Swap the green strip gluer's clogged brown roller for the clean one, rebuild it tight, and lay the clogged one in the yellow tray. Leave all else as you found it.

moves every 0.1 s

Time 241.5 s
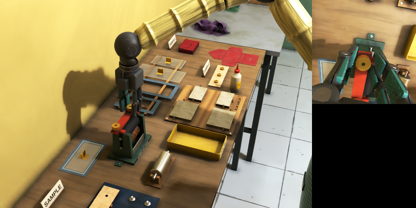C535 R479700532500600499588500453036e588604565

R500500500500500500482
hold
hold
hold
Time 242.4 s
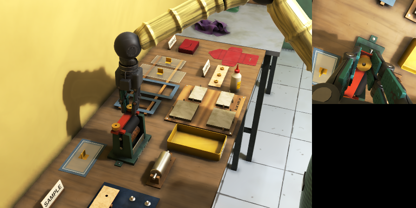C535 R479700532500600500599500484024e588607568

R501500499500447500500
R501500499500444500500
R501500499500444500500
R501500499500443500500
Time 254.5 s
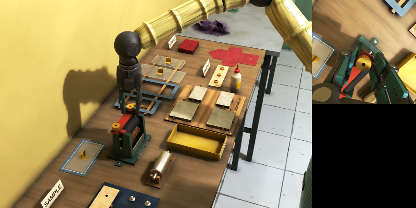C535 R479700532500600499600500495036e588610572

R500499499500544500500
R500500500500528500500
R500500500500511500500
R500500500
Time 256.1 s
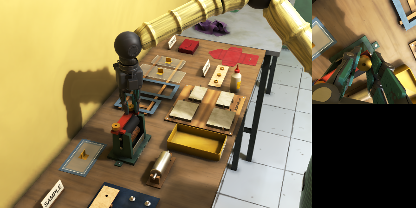C535 R479700532499600500594501534023e587614577

R501500499500443499500
R501500499500444500500
R501500499500445500500
R501500499500444500500
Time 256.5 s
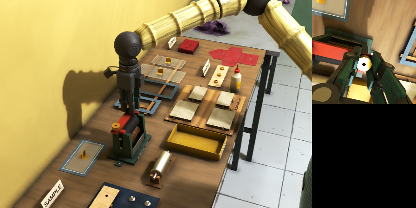C535 R479700532499600500529501596023e586623584

R501500499500444500500
R501500499500443499500
R501500499500445500500
R501500499500447500500
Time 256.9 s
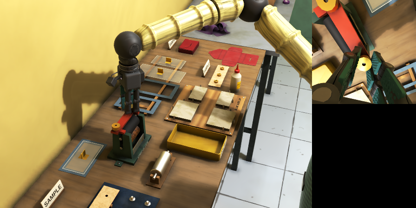C535 R479700533499600499450500587023e584631589

R501500499500446500500
R501500499500446500500
R501500499500447500500
R501500499500447500500
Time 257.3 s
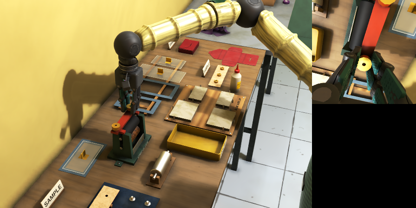C535 R479699533500600499403500525023e583638593

R501500499500447500500
R501499499500447500500
R501499499500447500500
R501499499500447500500
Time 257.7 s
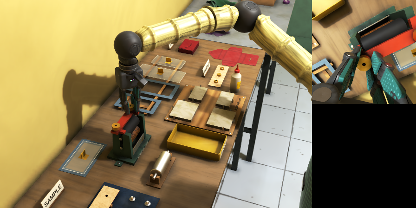C535 R479699533500600499409499458023e582644595

R501499499500447500500
R501499499500447500500
R500498499500449500500
R501498499500454500500
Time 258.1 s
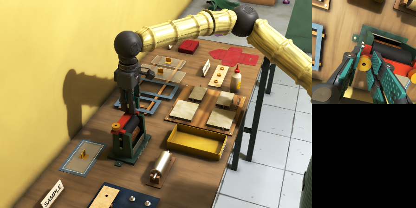C535 R479699533500600499473499404023e580649596

R500499499500465500500
R500500499500482500500
hold
hold
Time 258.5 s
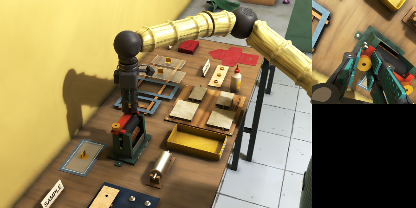C535 R479699533500600499497499400023e580651597

R501490499
R504483500500501500500
R512484504500503500500
R522493509500505500500e517501515
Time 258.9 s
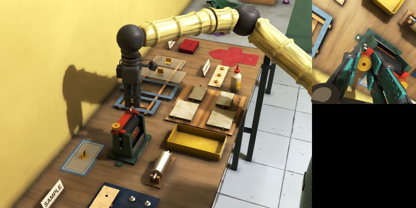C535 R481694533500600499495499400023e582648598

R532502516500506500500e526504523
R538512518500508500500
R537522516500509500500
R531532513500509499500
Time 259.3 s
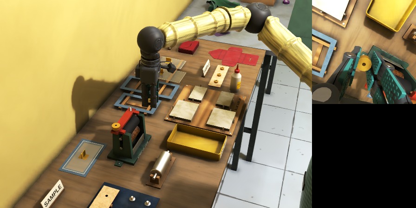C535 R498701541499600500482499402023e594651609

R520541509500509499500
R510546504500509499500
R503547501500509499500
R501544500500508500500
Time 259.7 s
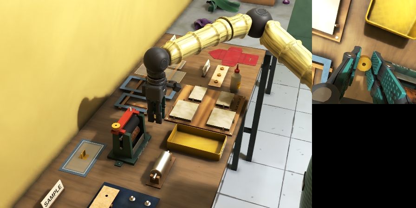C535 R502718543500600500470500405023e598658613

R500533500500505500500
R500523499499503500500e499513503
R500515499e499510502
R500511500e499507501
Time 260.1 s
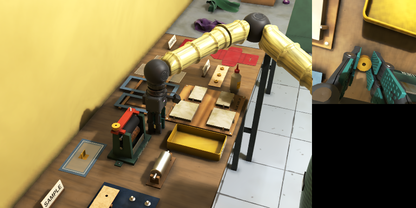C535 R502730543500600499465499406023e597663615

R500505500
R500503499501500500519
hold
hold
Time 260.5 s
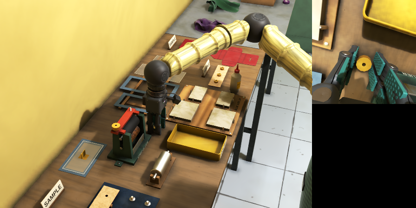C535 R502730543500600500465500406042e597664614

hold
hold
hold
R500491499499504500500
R500480499499510500500
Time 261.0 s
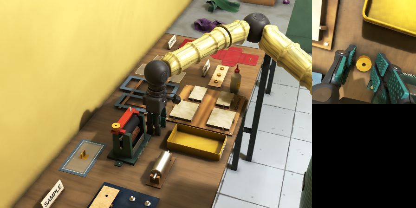C535 R502729543500600499463499407042e597663614

R500470500500526500500
R500469500501542500500
R500469500500549500500
R500471500500551500500e503480495
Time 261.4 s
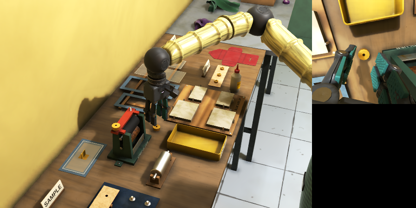C535 R502718543500600499426499432042e599654613

R499472499500552499500e502481494
R497474496500551499500
R494475493500551500500
R492477490500551500500
